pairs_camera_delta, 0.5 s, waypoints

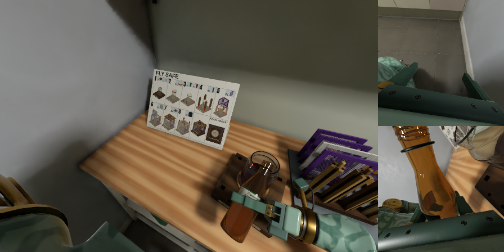R 125 184 373, -88 -20 42, 32 39 86, 58. L -378 712 534, -33 95 0, -81 -28 51, 110. Base. Head 28 42. Camera 1354, 0 -74 -67

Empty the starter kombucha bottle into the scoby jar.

R: position x=+3 y=-16 z=-5 rotation rx=-7.9 ry=-4.7 rz=+4.4 grip=-10 | L: position x=+0 y=+0 z=+0
